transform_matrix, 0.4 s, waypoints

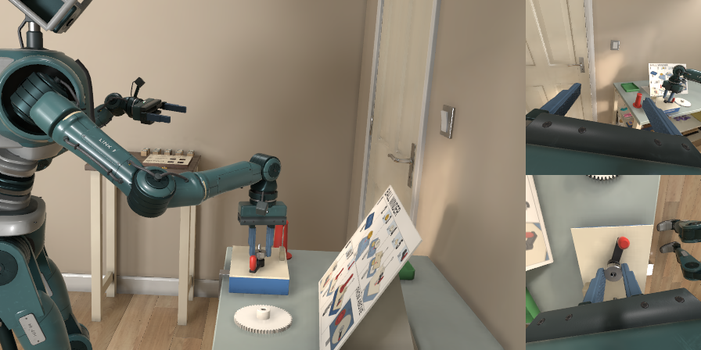R 544 -260 882, 0 1 -100, -99 10 0, 29. L 421 307 1146, 83 -55 -7, -55 -81 -17, 110. Base. Camera 119 -1556 1363, 30 93 -21, 95 -30 5
right matrix: -0.103 -0.995 0.003 0.544 -0.995 0.103 0.007 -0.260 -0.008 -0.003 -1.000 0.882; gripper: 0.029
left matrix: -0.038 -0.553 0.832 0.421 -0.183 -0.815 -0.550 0.307 0.982 -0.173 -0.070 1.146; gripper: 0.110
base: 0.000 0.000 0.000

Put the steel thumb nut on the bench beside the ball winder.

right matrix: 0.661 -0.750 0.006 0.543 -0.750 -0.661 0.010 -0.260 -0.004 -0.011 -1.000 0.882; gripper: 0.016
